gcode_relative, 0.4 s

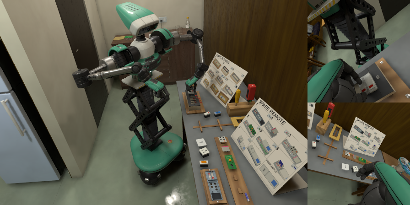R 411 -253 316, 1 0 -100, 91 41 1, 66, tips 16 6 125, 23 87 126, 6 87 126, -10 40 66, -21 39 60. L 280 228 79, 7 7 -99, 70 70 10, 10, tips 14 -26 125, 16 -59 123, 6 -43 74, -10 -40 66, -22 -39 60. Base. Camera 1169 -963 993, -62 55 -56, 71 70 -10

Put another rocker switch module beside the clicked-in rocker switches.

T1 G91 G1 X0.0 Y0.0 Z0.0 A0.0 B0.0 C0.0 S66.4
T2 G91 G1 X0.0 Y-0.4 Z29.7 A0.0 B0.0 C0.0 S43.2
T2 M100 (thumb) 1.4 8.2 0.4
T2 M100 (index) 1.9 -0.2 -0.4
